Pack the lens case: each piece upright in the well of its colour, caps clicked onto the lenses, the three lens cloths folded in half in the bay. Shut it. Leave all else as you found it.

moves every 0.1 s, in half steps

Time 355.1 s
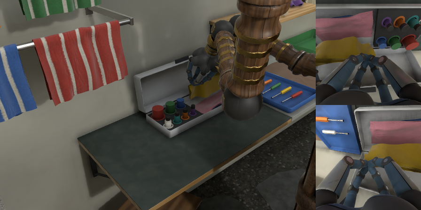C531 R574652585495586550401488511002t500488674i510498672m501509672r489501673e647611473 L536654554468589532481527406000t500508680i511501681m499489681r490500680e555607428

R475510523 L477520522
R478512520 L481520518
R482516516 L485520514
R488516511 L490522507
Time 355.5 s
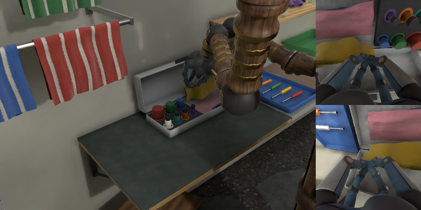C531 R569655590495586550401488511002t500488674i510498672m501509672r489501673e642611477 L532659559468589532482527405000t500508680i511501681m499489681r490500680e554605432

R493516504 L494520503
R497510500 L499510499
hold
L500498497
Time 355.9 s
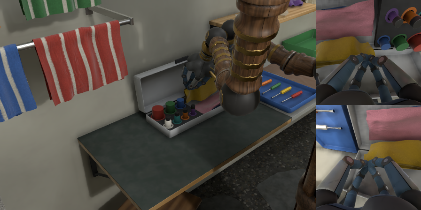C531 R569657590495586550401488511001t500488674i510498672m501509672r489501673e641611477 L532661559468589532481527406000t500508680i511501681m499489681r490500680e554605432

hold
hold
hold
hold
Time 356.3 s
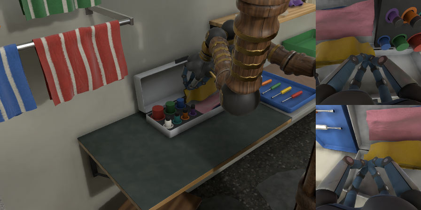C531 R569657590495586550401488511001t500488674i510498672m501509672r489501673e641611477 L532661559468589532481527406000t500508680i511501681m499489681r490500680e554605432

hold
hold
hold
hold
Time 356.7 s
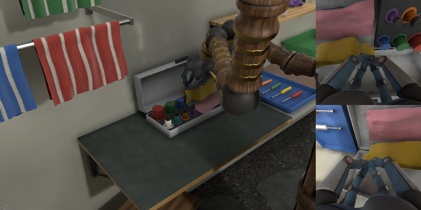C531 R569657590495586550401488511001t500488674i510498672m501509672r489501673e641611477 L532661559468589532481527406000t500508680i511501681m499489681r490500680e554605432

R503508494 L503502494
R507518493499500501500 L507506490
R510520493 L512506489
R510516490500498500500 L513504488
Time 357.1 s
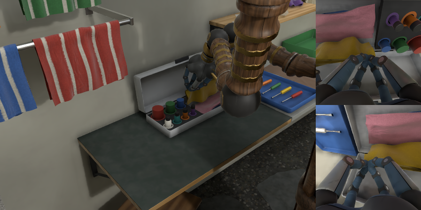C531 R571661589494587549401487511001t500488674i510498672m501509672r489501673e642611476 L534662558468589532482527406000t500508680i511501681m499489681r490500680e554606431

R513512485 L513504485
R516508482 L512504483
R516506482 L513502485
R515508481 L515502484
